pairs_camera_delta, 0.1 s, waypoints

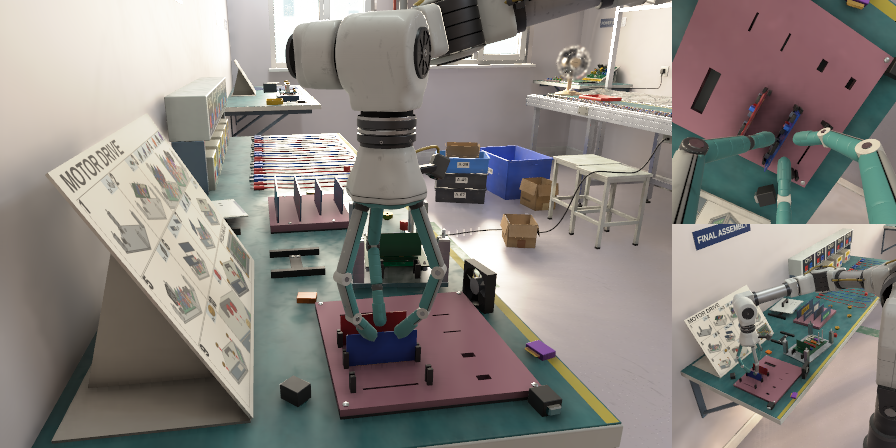R 54 113 595, 1 96 29, 15 28 -95, 24, tips 0 -18 200, 16 9 199, -16 10 200. Base. Camera 361, -1 -95 -32

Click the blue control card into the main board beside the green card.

position x=+0 y=+12 z=+4 rotation rx=+0.0 ry=+0.4 rz=+0.3 grip=-1 thumb thumb_x=+0 thumb_y=+1 thumb_z=+0 index index_x=+0 index_y=+0 index_z=+0 middle middle_x=+0 middle_y=+0 middle_z=+0 | base forward=+0 left=+0 turn_left=+0.0
